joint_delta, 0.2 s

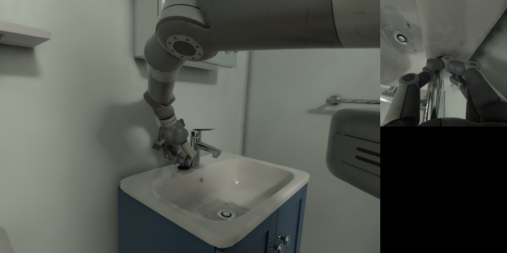R joints -64 85 -64 63 30 62 -45, 725 312 874, 34 -32 -88, 68 73 0, 15, tips 0 -20 177, 30 -21 141, 0 19 179, -30 28 178. Torso joints 841. Camera -112 365 1132, 99 -9 -15, -9 -100 4

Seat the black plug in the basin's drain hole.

R501501500499500500500485t500509496i500500500m500487495r500500500
